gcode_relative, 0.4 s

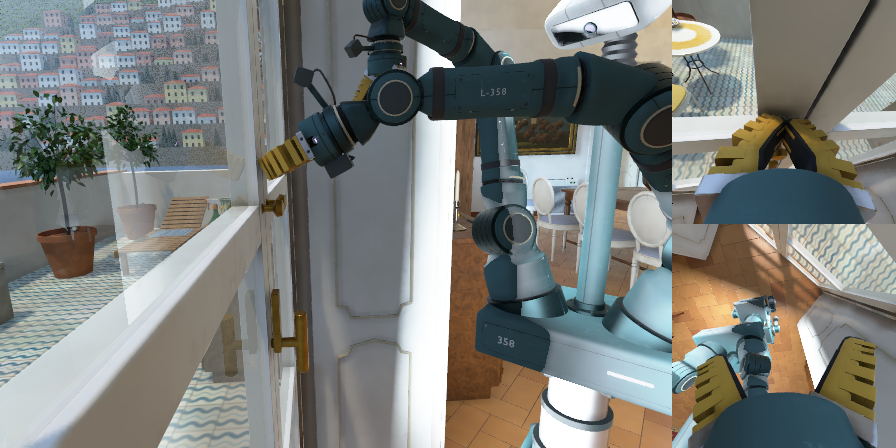R 309 -343 1460, 0 0 -100, 0 -100 0, 87. L 620 -329 1362, 49 -75 -46, -84 -55 1, 0. Camera 989 119 1391, -73 -65 -20, -66 75 -2

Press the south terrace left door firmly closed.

T2 G91 G1 X-9.7 Y8.7 Z-4.1 A-0.5 B-0.6 C0.3 S0.3
